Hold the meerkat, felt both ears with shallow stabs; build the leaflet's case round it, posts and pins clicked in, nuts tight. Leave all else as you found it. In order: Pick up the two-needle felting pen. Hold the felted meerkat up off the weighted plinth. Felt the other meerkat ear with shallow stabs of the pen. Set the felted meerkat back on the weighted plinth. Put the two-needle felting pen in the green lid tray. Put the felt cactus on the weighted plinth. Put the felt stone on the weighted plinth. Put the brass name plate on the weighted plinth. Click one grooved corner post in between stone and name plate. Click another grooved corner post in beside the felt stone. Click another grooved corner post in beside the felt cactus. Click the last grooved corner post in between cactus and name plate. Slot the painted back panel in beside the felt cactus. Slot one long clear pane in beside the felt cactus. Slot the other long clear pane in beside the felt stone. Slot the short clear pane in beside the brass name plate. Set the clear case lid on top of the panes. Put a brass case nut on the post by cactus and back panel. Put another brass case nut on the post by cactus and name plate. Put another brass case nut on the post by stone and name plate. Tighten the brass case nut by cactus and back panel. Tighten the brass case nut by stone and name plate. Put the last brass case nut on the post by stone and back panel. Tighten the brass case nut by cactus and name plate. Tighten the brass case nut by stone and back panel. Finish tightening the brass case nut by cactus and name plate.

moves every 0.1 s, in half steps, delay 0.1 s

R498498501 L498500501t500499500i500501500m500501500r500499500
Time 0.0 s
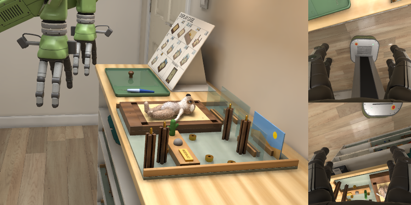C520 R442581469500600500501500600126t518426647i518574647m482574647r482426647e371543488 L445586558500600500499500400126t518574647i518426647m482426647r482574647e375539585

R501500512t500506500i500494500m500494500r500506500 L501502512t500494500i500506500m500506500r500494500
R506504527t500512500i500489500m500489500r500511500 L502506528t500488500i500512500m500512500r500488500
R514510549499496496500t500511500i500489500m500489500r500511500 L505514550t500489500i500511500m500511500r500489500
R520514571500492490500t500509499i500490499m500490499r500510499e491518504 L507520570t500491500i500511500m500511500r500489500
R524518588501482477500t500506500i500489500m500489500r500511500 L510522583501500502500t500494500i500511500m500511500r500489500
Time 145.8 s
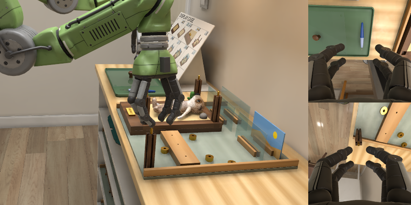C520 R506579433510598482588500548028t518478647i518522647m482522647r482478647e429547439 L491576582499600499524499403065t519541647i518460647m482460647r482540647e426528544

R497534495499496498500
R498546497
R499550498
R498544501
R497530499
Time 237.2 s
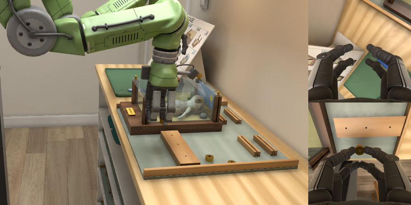C520 R507589466496600499524500403014t518485646i518516646m482506643r482494643e437537439 L523574577540591515436539434028t519522647i518478646m482478647r482522647e434552543

R468438599
R464454607
R461466614
R458478616e535492537
R457488614e532490543
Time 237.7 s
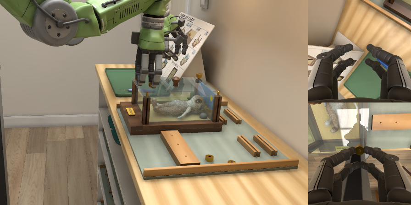C520 R498576494495600498524499403014t518485646i518516646m482506643r482494643e445532443 L523574577540591515436539434028t519522647i518478646m482478647r482522647e434552543

R456496613e531496552
R458502609e528500558
R464502593e521502556
R472502572e514506546 Le503502501
R482510544
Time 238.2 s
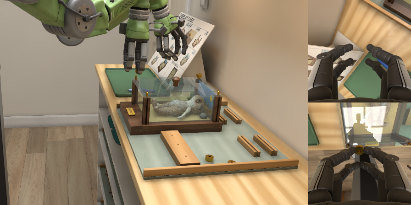C520 R487575522495600498524499403014t518485646i518516646m482506643r482494643e453530457 L523574577540591515436539434028t519522647i518478646m482478647r482522647e434552543

R492514520
R496512505
hold
hold
hold
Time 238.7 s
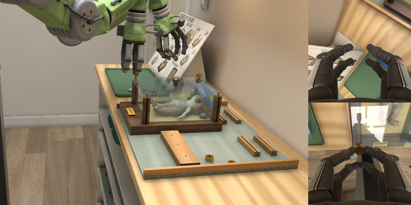C520 R485578527495600498524500403014t518485646i518516646m482506643r482494643e454532461 L523574577540591515436539434028t519522647i518478646m482478647r482522647e434552543

hold
R498500501498498501500
R499500503498498504500
R500498500498500504500
R499500498
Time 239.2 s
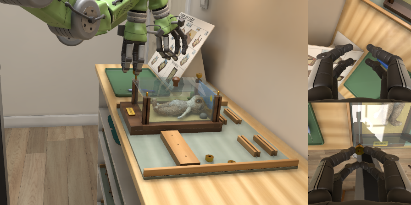C520 R486578527493600497525499403014t518485646i518516646m482506643r482494643e455532462 L523574577540591515436539434028t519522647i518478646m482478647r482522647e434552543

R499502498
R498506497
R498508497
R499508498
R499508498
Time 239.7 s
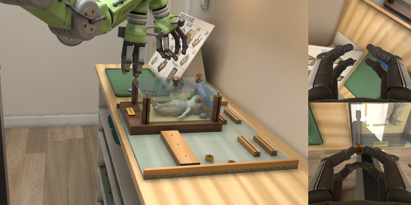C520 R486580527492600497524499403014t518485646i518516646m482506643r482494643e455532462 L523574577540591515436539434028t519522647i518478646m482478647r482522647e434552543

R499508498
R499508498
R498508497
R498510497
R499498498
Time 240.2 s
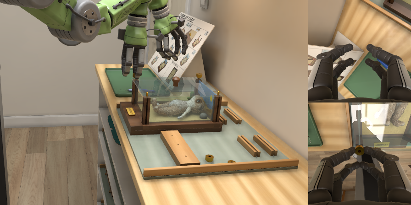C520 R486581527493600497524499403014t518485646i518516646m482506643r482494643e455533462 L523574577540591515436539434028t519522647i518478646m482478647r482522647e434552543

hold
Rt500510497i500484494
hold
hold
hold
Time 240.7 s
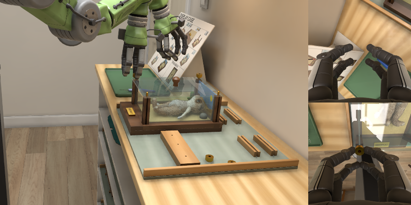C520 R486581527492600497524499403014t518485647i518516646m482506643r482494643e455533462 L523574577540591515436539434028t519522647i518478646m482478647r482522647e434552543

Rt500505498i500492497m500497499r500503499 Lt500499500i500501500m500501500r500499500
R498496497t500500499i500500501m500499500r500501500
Rt500499500i500501500m500501500r500499500
R497494499t500499500i500502500m500502500r500498500
R497482499t500498500i500502499m500502500r500498500
R499470496t500498500i500502500m500503500r500497500 L499498496
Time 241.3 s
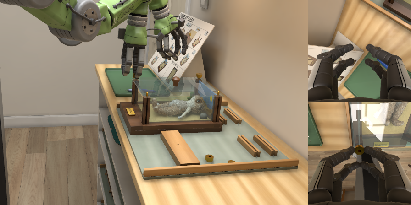C520 R486580527492600497524499403018t518483647i518518647m482508644r482492644e455533462 L523574577540591515436539434026t519521647i518479646m482479647r482521647e434552543

R507472488500506500500t500495499i500505499m500509501r500490501 L505496482
R516482477499512498500i500503500m500510502r500489502 L514496464499500503500
R529490458500524500500t500497500m500509502r500491502 L524494443496498512500
R544498441500538500500m500506502r500494502 L534492429494498526500
R557502424502554499500m500504501e497502463 L542492416489496544500e552484501
